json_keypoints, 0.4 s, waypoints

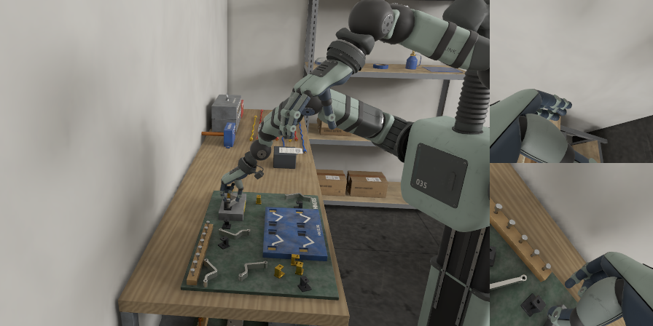R 472 -501 993, -1 0 -100, 88 -47 -1, 18, tips 13 18 104, 13 61 105, 5 36 63, -8 34 56. L 567 58 1415, 0 0 -100, -100 0 0, 81, tips 13 10 103, 18 -89 104, 3 -89 105, -11 -90 102. Base. Camera 951 604 1613, -40 -84 -38, -90 43 2
{"right": {"points": [472.8, -500.6, 1112.6, 455.1, -492.0, 992.7, 488.5, -509.6, 992.5], "thumb": [12.7, 18.0, 104.1], "index": [12.6, 60.6, 105.3], "middle": [5.0, 36.3, 62.7], "ring": [-8.4, 33.8, 56.0]}, "left": {"points": [567.4, 57.3, 1534.5, 516.9, 57.6, 1414.6, 617.5, 57.6, 1414.5], "thumb": [12.6, 10.3, 103.3], "index": [17.8, -89.0, 104.3], "middle": [3.3, -89.5, 105.3], "ring": [-10.6, -90.1, 102.1]}, "base": [0.0, 0.0, 0.000]}

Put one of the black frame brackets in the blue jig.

{"right": {"points": [476.0, -524.3, 1025.9, 460.7, -514.8, 905.8, 492.1, -535.0, 906.0], "thumb": [12.7, 19.0, 104.1], "index": [12.6, 58.6, 105.3], "middle": [5.0, 36.3, 63.1], "ring": [-7.6, 33.8, 55.6]}, "left": {"points": [567.2, 57.7, 1534.8, 516.8, 57.8, 1414.8, 617.4, 57.9, 1414.7]}, "base": [-0.3, -0.1, 0.000]}
